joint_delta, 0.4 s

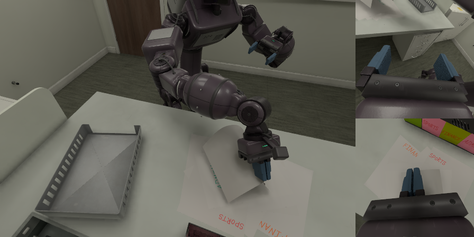R joints 112 61 -57 60 -122 65 38, 1004 -334 915, 61 -11 -78, -18 -98 0, 2. L joints 55 46 0 144 -95 65 -1, 544 86 952, 16 -94 -30, -96 -22 18, 94. Torso joints 61. Camera 1112 -635 1373, -63 30 -72, 45 89 -2

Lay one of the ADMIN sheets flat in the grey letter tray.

R506589511592476609636501 L500500500500500500500500
